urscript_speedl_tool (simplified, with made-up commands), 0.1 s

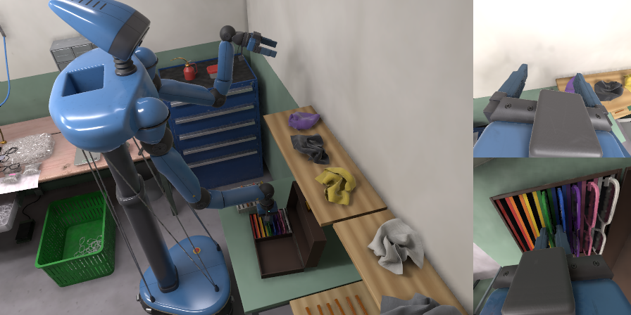R 23 1417 1120, 0 100 0, 99 0 13, 18. L 105 720 1572, 92 37 -9, -9 0 -100, 94. Base. Camera 1463, -6 66 75, 100 9 0

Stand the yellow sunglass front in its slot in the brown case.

right: speedl(in_tool([0.000, 0.000, 0.000, 0.00, 0.00, 0.00]), a=5)
right: rq_move(204)
left: speedl(in_tool([0.000, 0.000, 0.000, 0.00, 0.00, 0.00]), a=5)
left: rq_move(0)
set_base([0.000, 0.000, 0.00])
